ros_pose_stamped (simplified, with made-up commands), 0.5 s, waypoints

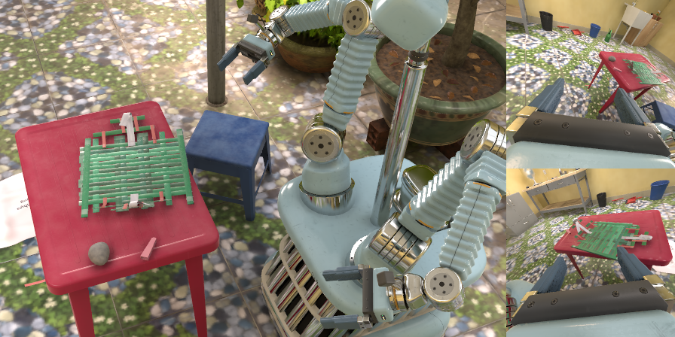R 235 -442 710, 85 40 -33, 40 -91 -8, 94. L 341 357 729, 80 -48 -36, -47 -87 13, 94. Camera 800 1007 1832, -29 -66 -69, -93 38 3
right_pose: {position: {x: 0.2355, y: -0.4422, z: 0.7099}, orientation: {x: -0.803, y: -0.146, z: -0.558, w: 0.149}}
right_gripper: {position: 0.0940}
left_pose: {position: {x: 0.3411, y: 0.3574, z: 0.7288}, orientation: {x: 0.809, y: -0.166, z: 0.531, w: 0.189}}
left_gripper: {position: 0.0940}

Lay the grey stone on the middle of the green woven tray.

right_pose: {position: {x: 0.3478, y: -0.3803, z: 0.7014}, orientation: {x: -0.824, y: -0.186, z: -0.516, w: 0.140}}
left_pose: {position: {x: 0.3411, y: 0.3575, z: 0.7288}, orientation: {x: 0.809, y: -0.166, z: 0.531, w: 0.189}}
